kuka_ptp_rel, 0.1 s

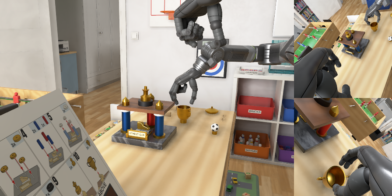R joints 133 104 -124 126 64 -61 32, 399 -438 840, 1 -1 -100, 100 -8 1, 45, tips 15 16 124, 24 76 125, 7 77 125, -10 40 66, -21 39 59. L joints 115 34 -72 99 108 -76 13, 448 24 1080, -12 -6 -99, -50 87 0, 28, tips 16 -17 107, 16 -76 108, 6 -44 74, -10 -40 66, -21 -39 60. Torso joints 190. Base. Camera 596 604 1125, -4 -97 -25, -100 5 0

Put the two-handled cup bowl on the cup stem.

R: PTP_REL {A1 -0.05, A2 0.12, A3 0.04, A4 -0.08, A5 0.20, A6 0.21, A7 -0.36}
R: GRIP(45.0)
L: GRIP(27.5)
